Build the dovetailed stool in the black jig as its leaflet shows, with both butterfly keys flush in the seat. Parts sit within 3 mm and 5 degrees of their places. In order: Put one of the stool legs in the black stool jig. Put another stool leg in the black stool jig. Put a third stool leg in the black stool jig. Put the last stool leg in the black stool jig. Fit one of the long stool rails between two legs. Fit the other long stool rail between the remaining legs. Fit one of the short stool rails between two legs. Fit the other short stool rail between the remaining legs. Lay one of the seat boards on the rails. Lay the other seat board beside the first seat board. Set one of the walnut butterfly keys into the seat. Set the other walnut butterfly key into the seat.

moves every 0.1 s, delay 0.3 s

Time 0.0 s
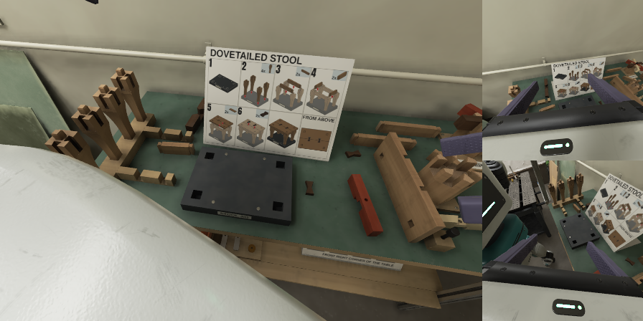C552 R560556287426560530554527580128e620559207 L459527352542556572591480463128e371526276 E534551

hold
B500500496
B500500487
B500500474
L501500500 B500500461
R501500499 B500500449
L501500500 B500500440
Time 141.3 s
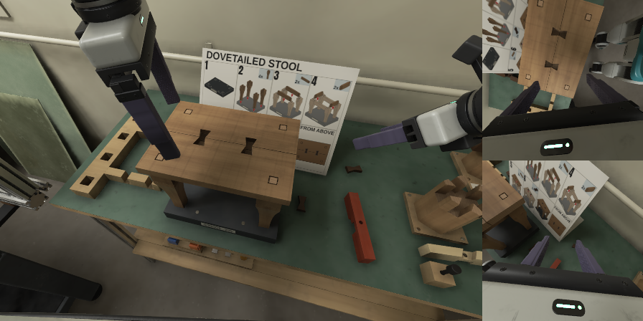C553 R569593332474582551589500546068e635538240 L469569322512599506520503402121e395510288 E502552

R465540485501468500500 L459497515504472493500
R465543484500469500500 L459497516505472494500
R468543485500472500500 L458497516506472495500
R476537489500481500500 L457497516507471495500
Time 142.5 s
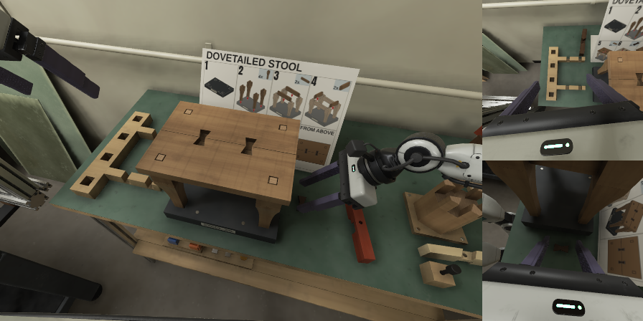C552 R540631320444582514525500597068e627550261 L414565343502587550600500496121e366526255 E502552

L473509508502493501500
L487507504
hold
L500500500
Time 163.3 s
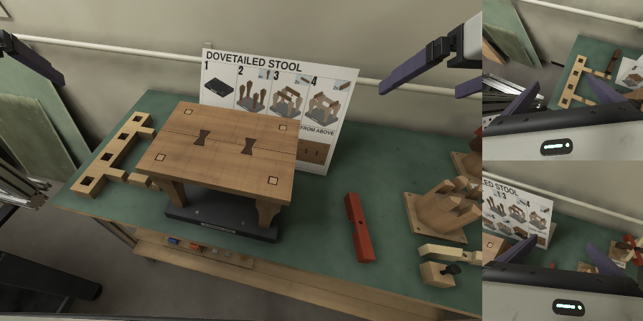C552 R587565339506582557599501488128e632524246 L393567349486582556597500525121e364530250 E502552

hold
hold
hold
hold
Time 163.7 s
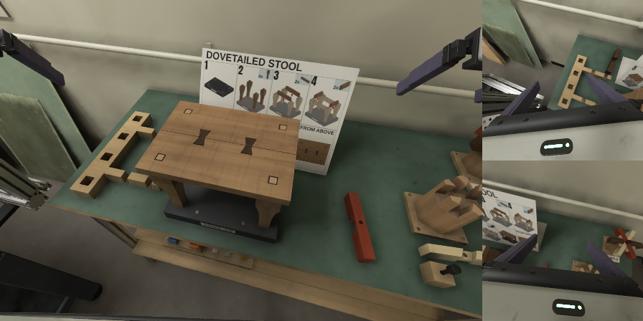C552 R595567340510582556598500482128e633526244 L393567349486582556597500525121e364530250 E502552

hold
hold
hold
hold
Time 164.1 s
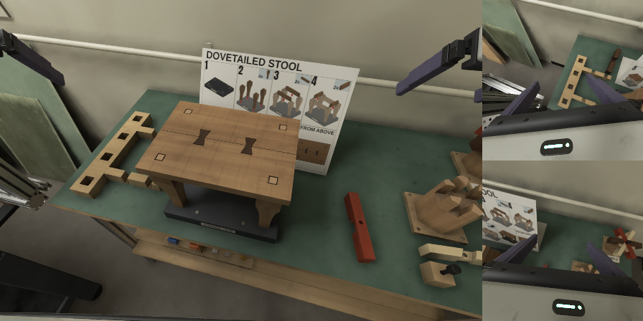C552 R595567340510582556598500482128e633526244 L393567349486582556597500525121e364530250 E502552

hold
hold
hold
hold
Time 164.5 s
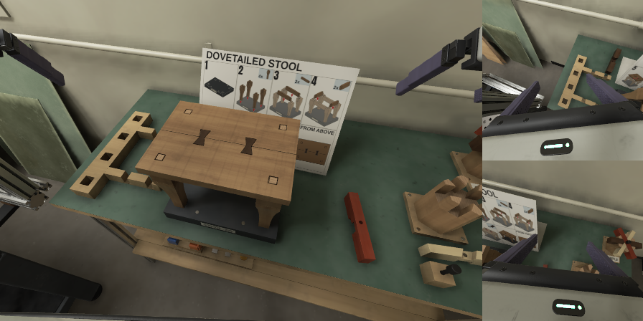C552 R595567340510582556598500482128e633526244 L393567349486582556597500525121e364530250 E502552

done
